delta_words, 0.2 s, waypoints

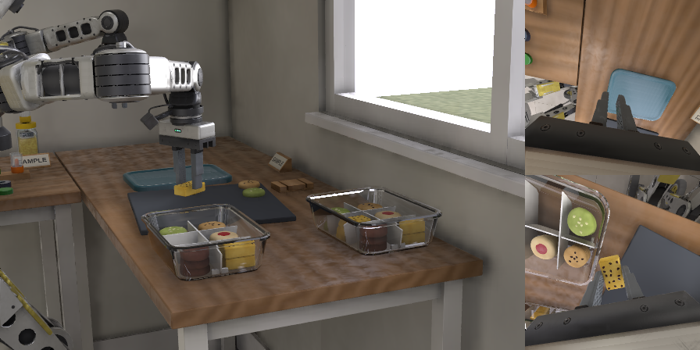R -157 375 1587, 0 100 1, -78 0 62, 33. L -380 286 2107, 0 100 0, 93 0 36, 15. Base. Camera 1268, -1 22 97, 100 3 0

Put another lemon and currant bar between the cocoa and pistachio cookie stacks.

R right 1 near 45 cw 9 close 1 L right 0 tipaway 0
